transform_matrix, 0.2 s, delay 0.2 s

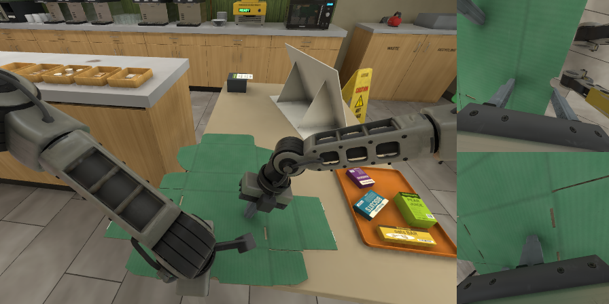R 412 -53 795, 2 31 -95, -5 -95 -31, 0. L 293 53 791, 26 -1 -96, -96 5 -26, 72. Base. Head 0 40. Camera 123 0 1240, 77 0 -64, 0 -100 0
right matrix: 0.998 -0.051 0.025 0.412 -0.056 -0.948 0.312 -0.053 0.008 -0.313 -0.950 0.795; gripper: 0.000
left matrix: -0.053 -0.963 0.265 0.293 -0.999 0.052 -0.009 0.053 -0.005 -0.265 -0.964 0.791; gripper: 0.072
base: 0.000 0.000 0.000
head: 0.001 0.697

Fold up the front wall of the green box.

right matrix: 0.999 -0.049 0.015 0.410 -0.051 -0.950 0.309 -0.053 -0.001 -0.309 -0.951 0.783; gripper: 0.002
left matrix: -0.046 -0.927 0.372 0.303 -0.999 0.042 -0.017 0.051 0.000 -0.372 -0.928 0.816; gripper: 0.070
